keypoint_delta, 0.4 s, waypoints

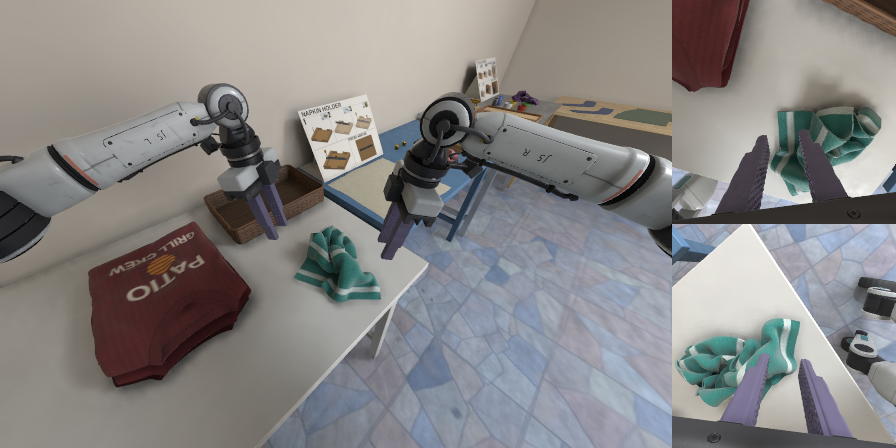R 107 354 324, -17 98 0, 0 0 -100, 36. L -138 354 381, 17 99 -5, 27 0 96, 36. Base. Head 0 42. Camera 1331, 0 67 74, 100 0 0

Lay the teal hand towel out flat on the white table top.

R498500501500500503501500494 L497500500500500501501501501 B496500477
